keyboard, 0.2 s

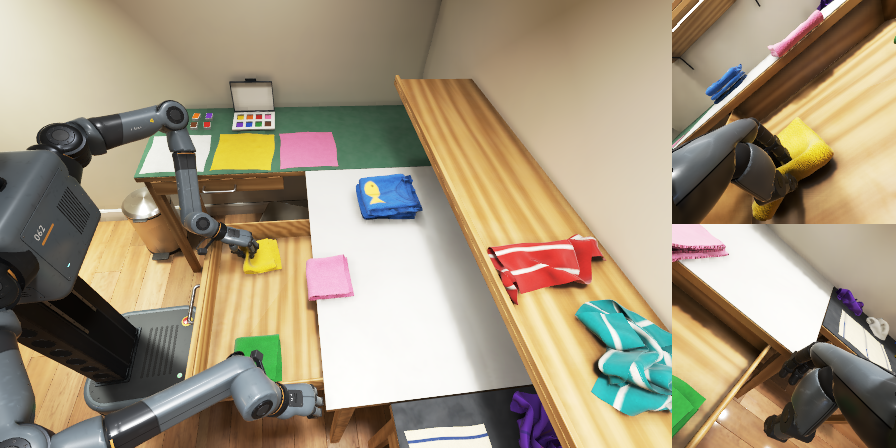R -57 917 175, -17 99 -2, 98 17 13, 55, tips 17 11 123, 27 82 125, 6 83 124, -16 82 121. L -277 1016 681, 12 99 2, -98 13 -14, 11, tips 17 -31 124, 25 -59 126, 6 -59 124, -13 -41 61. Base. Camera 1721, 4 77 64, 100 -5 0

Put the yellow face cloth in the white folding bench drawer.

R> x1 L> a1 r1 z46 thumb 0 11 -1 index 1 -8 -2 middle 0 -12 -1 ring 0 0 1
